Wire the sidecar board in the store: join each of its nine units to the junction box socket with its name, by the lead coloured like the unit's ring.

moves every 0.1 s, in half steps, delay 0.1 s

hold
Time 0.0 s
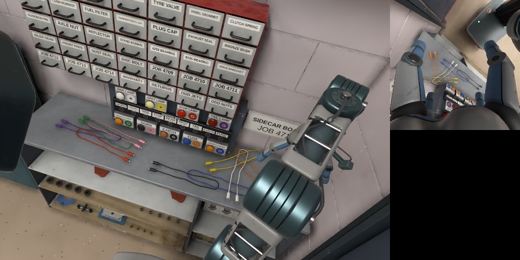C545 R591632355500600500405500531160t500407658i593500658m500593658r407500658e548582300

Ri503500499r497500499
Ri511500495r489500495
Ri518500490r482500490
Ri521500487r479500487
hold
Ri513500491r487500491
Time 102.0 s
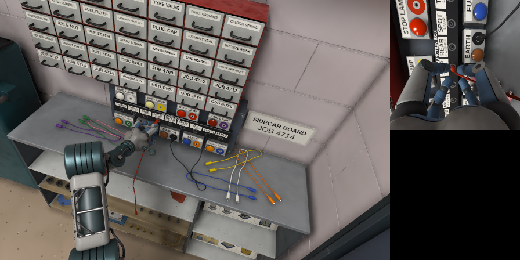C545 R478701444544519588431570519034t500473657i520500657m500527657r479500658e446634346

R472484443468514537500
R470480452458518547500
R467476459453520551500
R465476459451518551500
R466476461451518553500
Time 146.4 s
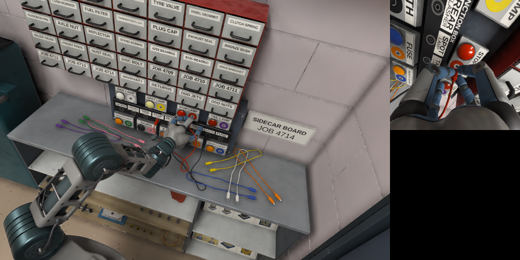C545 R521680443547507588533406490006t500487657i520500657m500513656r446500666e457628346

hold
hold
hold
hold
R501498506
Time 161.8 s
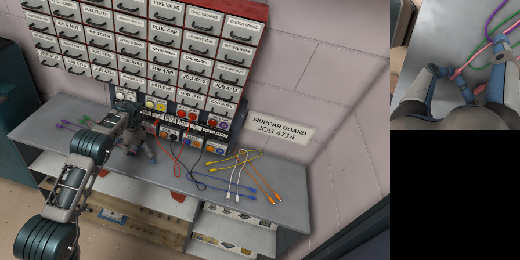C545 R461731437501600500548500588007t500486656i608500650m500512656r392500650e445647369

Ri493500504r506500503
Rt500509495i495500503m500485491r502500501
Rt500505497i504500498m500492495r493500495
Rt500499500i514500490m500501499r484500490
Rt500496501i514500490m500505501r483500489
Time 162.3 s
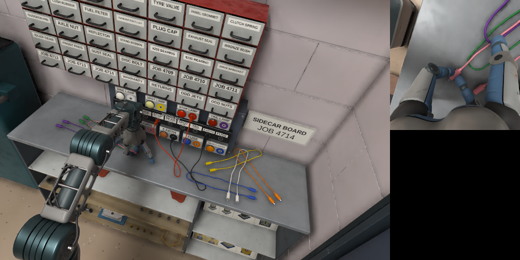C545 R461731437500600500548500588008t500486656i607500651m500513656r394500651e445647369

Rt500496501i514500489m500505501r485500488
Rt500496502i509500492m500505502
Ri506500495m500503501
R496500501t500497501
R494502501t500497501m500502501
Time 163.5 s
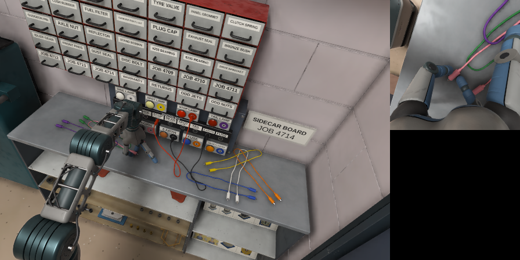C545 R460731437501600500548500588017t500481657i624500638m500518657r376500638e445648369

Rt500505500m500495500
Rt500502500m500498500
Rt500503498i499500501m500494497
Rt500507496i496500504m500487493r503500503
Rt500511493i493500506m500482489r507500506
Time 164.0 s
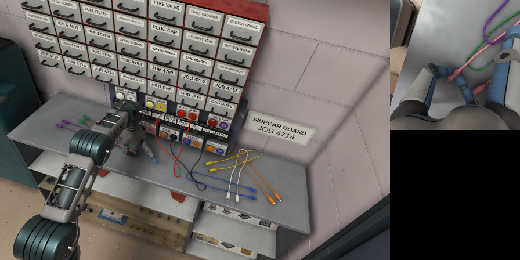C545 R460731437501600500548500588009t500485657i624500638m500513657r376500638e444648369

Rt500510494i493500506m500483490r507500506
Rt500510495i493500506m500484491r507500506
Ri493500505r507500505
Ri493500505r507500505
Ri493500505r507500505
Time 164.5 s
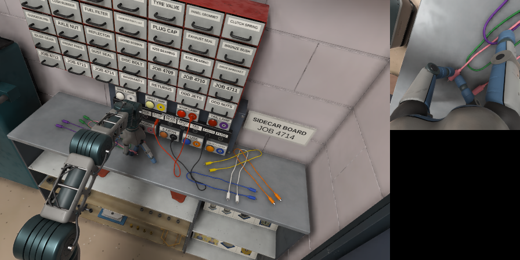C545 R460732437501600500548499588007t500486656i615500646m500512656r385500646e444648369

Ri493500505r507500505
R500504498i493500504r507500504
R500494498i497500502r503500502
R500482500
R504470499i498500501r502500501
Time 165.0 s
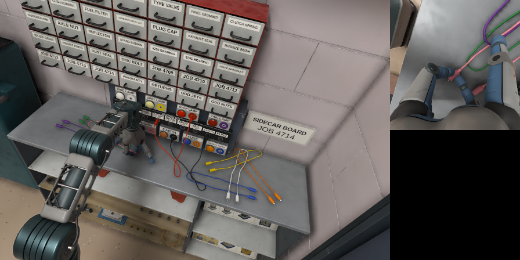C545 R460731437501600500548500588007t500486656i606500652m500512656r395500652e444647369

R508464498i499500501r501500501
R512460497
R512462497
R510472498i502500498r497500498
R508484498i504500497r496500497
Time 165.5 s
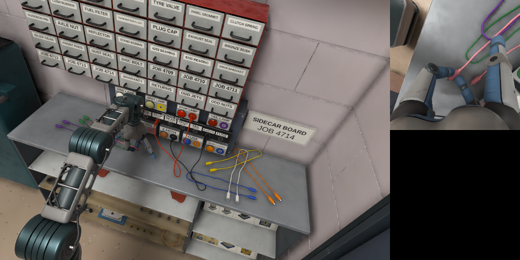C545 R462722437501600500547500588007t500486656i605500653m500512656r395500653e445643368

hold
hold
hold
hold
B492500500
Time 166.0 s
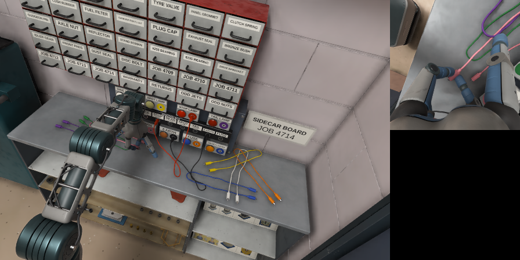C545 R463720436501600500547500588007t500486656i609500650m500512656r391500650e446643367

B478500500
B469500500
B471500500
B484500500
hold
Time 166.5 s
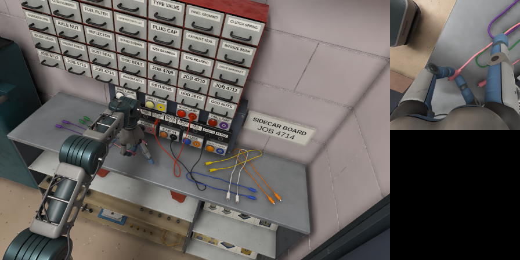C545 R460720426501600500548500588007t500486656i609500650m500512656r391500650e443643357

hold
hold
hold
hold
R500498498500492500500
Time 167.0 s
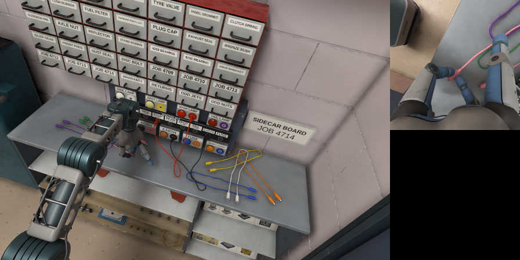C545 R460720425501600500548500588007t500486656i609500650m500512656r391500650e442643356

R499498494500482500500
R500502490500466500500
R499506488500452500500
R498506484500440500500
R500506482500432500500
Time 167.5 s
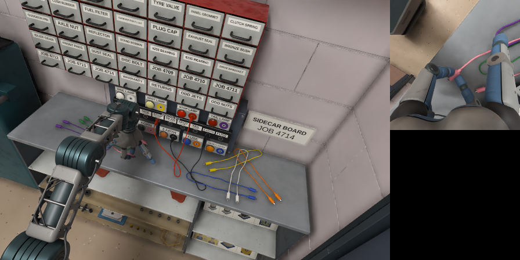C545 R460720423501600500526500597007t500486656i609500650m500512656r391500650e442640354

R502508481498428500500
R506510484498428500500
R511510487500428500500
R515508486500428500500e504496493
R516508488500432500500
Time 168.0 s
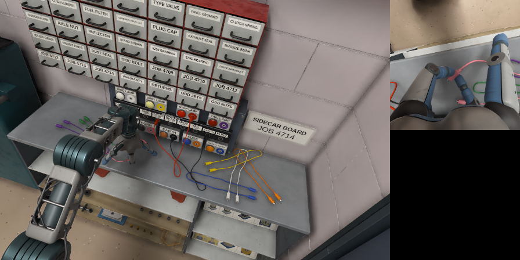C545 R461723419500600500461500592007t500486656i609500650m500512656r391500650e443636352

R515510492500438500500
R515510492500448500500
R511510493500458500500
R504518491500474500500
R501526489500488500500
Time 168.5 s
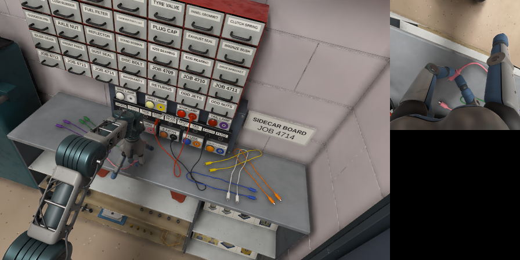C545 R464726416500600500418500557007t500486656i609500650m500512656r391500650e445635351

R500526490
R499520494
R499512496
hold
hold
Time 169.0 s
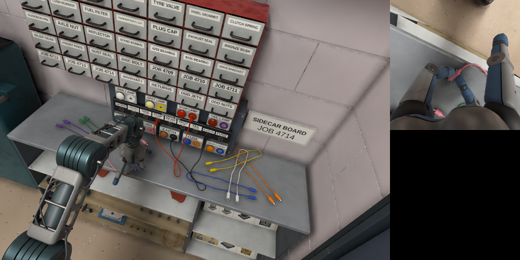C545 R464731414500600500417500555007t500486656i609500650m500512656r391500650e445636351

hold
R498500499514500490500t500508496m500486492
R497500497530500480500t500506497m500489494
R494498491537500474500t500505498m500491496
R496500493536500472500t500504498m500493496
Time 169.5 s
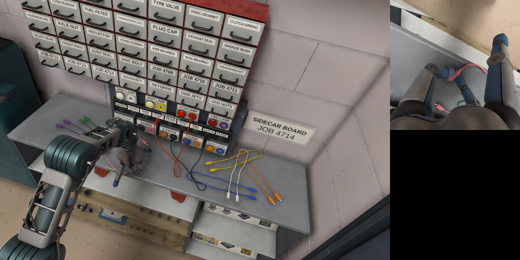C545 R464731414509599514417499555007t500486656i609500650m500513656r391500650e441632347

R496500493537500474500t500503499i501500499m500494497r499500499
R496502493537500474500i502500499m500494497r498500498
R496504493537500474500t500502499i503500498m500495498r497500498
R497504495537500474500i501500499r499500499e461504477
R497506495537502474500i503500498m500496498r501500500
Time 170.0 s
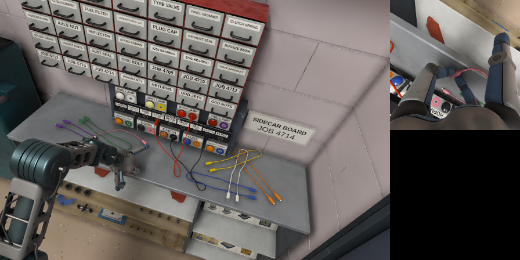C545 R464731414530583546416500555008t500486657i611500649m500513657r389500649e429625336

R497508495537502474500r499500499
R497510495537500474500i501500499r501500500
R499512496537500474500i502500498
R497514497537500474500i502500498m500497499
R497516497537500474500i499500500
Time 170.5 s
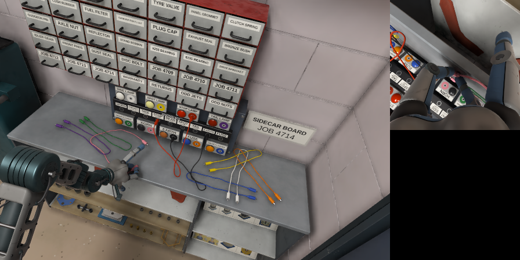C545 R464732413547550572416500555008t500486656i614500646m500513657r390500649e420636337

R497518497537502474500i497500502r499500500
R498518499535502477500
R498514499521500486500t500502500m500496498
R498510500507500494500
R500508500r499500499
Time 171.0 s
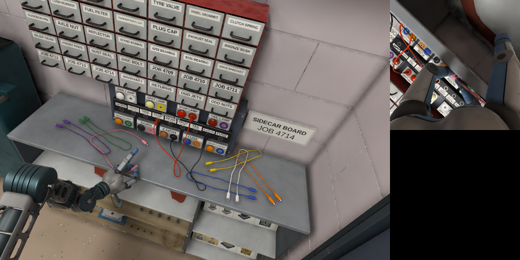C545 R464733413553524581416500554010t500485657i611500648m500514657r389500649e413654339

R500508500500502500500
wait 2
Rt500506497i501500499m500492496
Rt500515491m500478486
Rt500525483i498500501m500464472r503500502
Rt500529479i494500504m500457463r506500504
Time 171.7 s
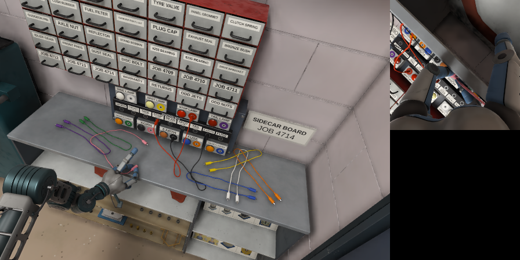C545 R463733413553523581416500555008t500486656i611500648m500513657r388500648e413656339

Ri493500504r507500505
Ri493500504r507500504
Rt500526483i494500503r506500503
Rr501500500
Rr512500506
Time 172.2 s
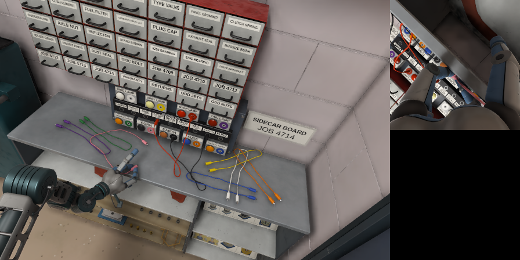C545 R463733413553523581416500555006t500487656i602500653m500512656r398500653e413656339

Rr520500508
Ri499500501r520500508
Rr520500507
Rr521500505
Rr521500504
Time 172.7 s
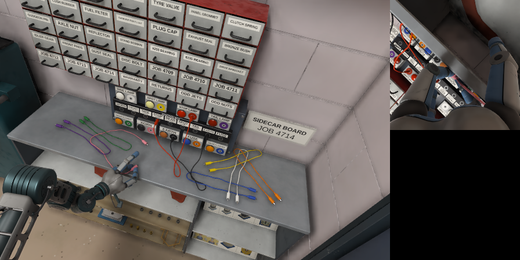C545 R463733413553523581416500555006t500487656i601500654m500512656r420500662e413656339

Rr521500503
Rr521500501
hold
hold
R501496496
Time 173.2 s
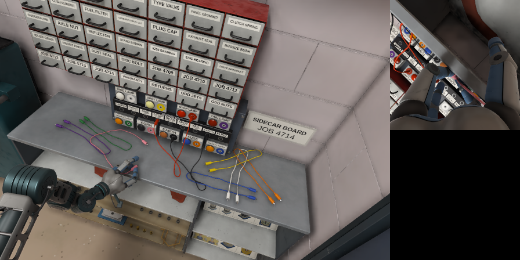C545 R463733413553523581416500555006t500487656i601500654m500512656r449500666e413656339

R498482492
R498468490499498502500e502462481
R499460486497496503500
R499444478495494503500
R496430474491492504500
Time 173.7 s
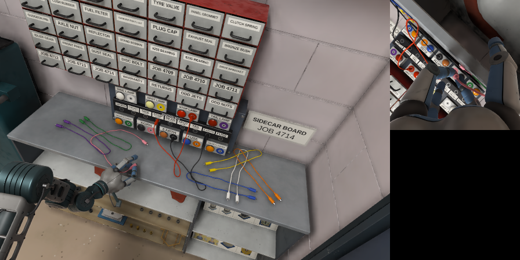C545 R463724409551527582415500553006t500487656i601500654m500512656r450500666e414643335

R498412482491488504500
R503404495489486505500
R507406513487486507500
R509418527487484507500e537424433
R510444539489484507500
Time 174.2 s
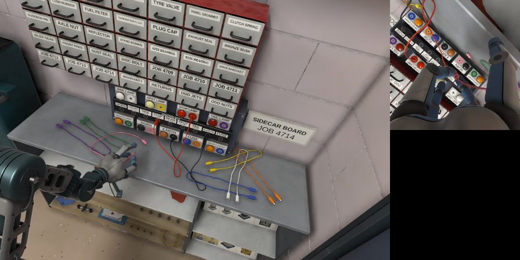C545 R463703408542536583410501544006t500487656i601500654m500512656r450500666e421619324

R511470543489484507500
R509486535491488504500
R505492521495492503500
R500496510
hold
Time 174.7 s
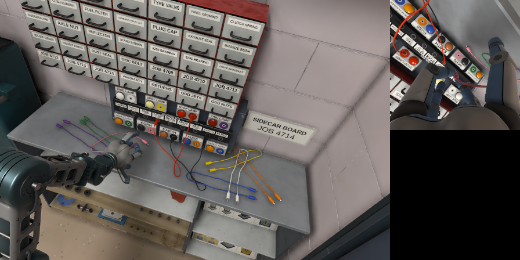C545 R464697416532544584406500535006t500487656i601500654m500512656r450500666e427613318

hold
hold
Ri497500500r509500498
Ri487500505r521500497
Ri480500508r520500497
Ri480500507r518500496
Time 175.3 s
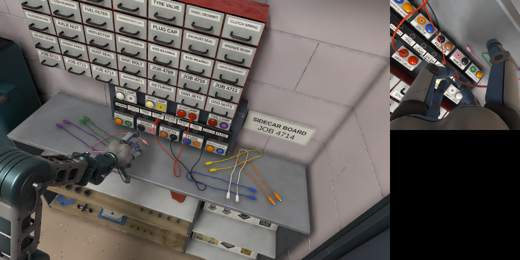C545 R464697417531544584406500535006t500487656i591500658m500512656r466500664e428613318

Ri480500506r511500496
Ri479500504r508500496
Ri479500503r506500496
Ri479500502
Ri479500500
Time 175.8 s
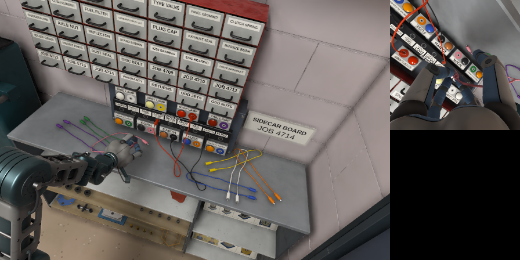C545 R464697417531544584406500535006t500487656i561500665m500512656r479500658e428613318

hold
hold
R500508500500498492500
R500516498498496484500
R496526499497494472500
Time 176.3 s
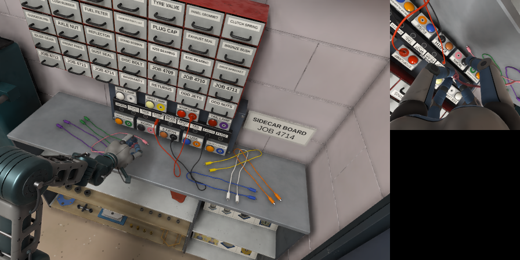C545 R464698417532543584406504534006t500487656i546500664m500512656r480500657e428613319

R496536499499492461500
R495548505496490451500
R500552516495488446500
R508550548495486446500
R517546578496488451500
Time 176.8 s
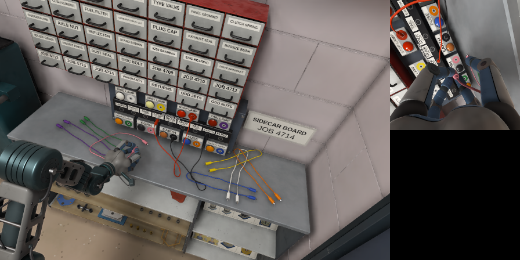C545 R464709419539531587413542524006t500487656i546500664m500512656r480500657e426623332

R522540591494490460500
R522530587494492468500
R523522575497494478500
R518518564499494486500
R515514552498496490500
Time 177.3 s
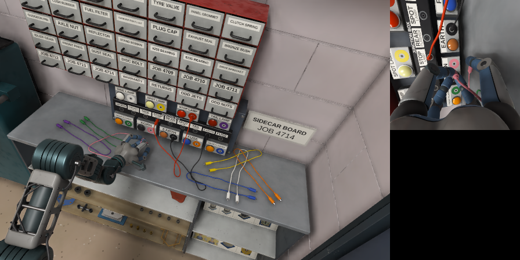C545 R469718441540522589428568515006t500487656i546500664m500512656r480500657e430640351

R513512546499498494500
R511510545
R512510542e511526510
R511508534
R508506523
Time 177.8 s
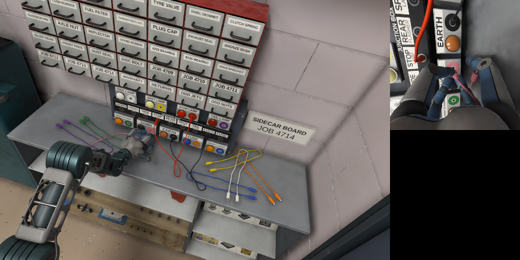C545 R473721454540521589431571514006t500487656i546500664m500512656r480500657e433649356

hold
R501500504
hold
R500500500
Ri501500498
Ri480500496
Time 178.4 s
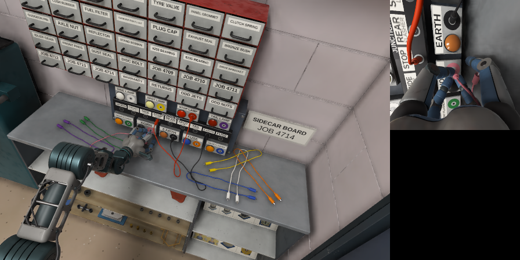C545 R473722456539521590431571514006t500487656i546500664m500512656r480500657e434651358

hold
Ri480500495
Ri486500496
hold
hold
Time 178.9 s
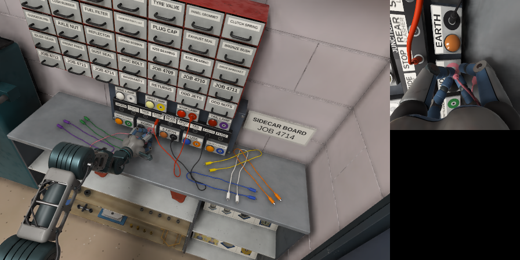C545 R473722456539521590431571514006t500487656i522500658m500512656r480500657e434651358

hold
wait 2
R501500506
R503500512
R505500513
R505498513
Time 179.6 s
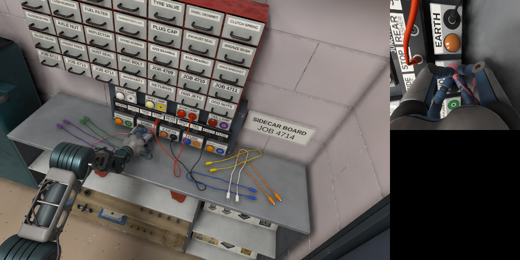C545 R473722458539521590431571514006t500487656i520500658m500512656r480500657e434651358

R503500512
R503500512
hold
hold
hold
R503498512
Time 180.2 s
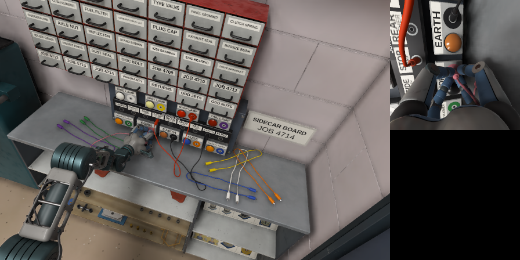C545 R474722459539521589431571514006t500487656i520500658m500512656r480500657e435652359

R506498517
R507500519
R507498519
hold
R504498517
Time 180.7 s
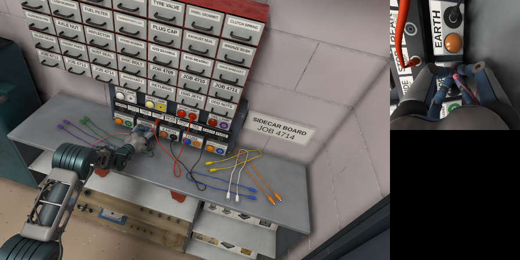C545 R474722460540521589431571514006t500487656i520500658m500512656r480500657e435653359

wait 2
R503498514
R502498508
R500498502
R499498496
R499498496
hold
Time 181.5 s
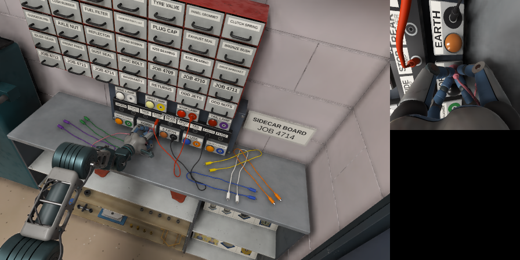C545 R474722460539521590431571514006t500487656i520500658m500512656r480500657e435652359

hold
Rt500494498m500496495
Rt500489497m500508500
Rt500489497
Rt500487498m500508500
Rt500494502m500508499
Rt500499504m500509501
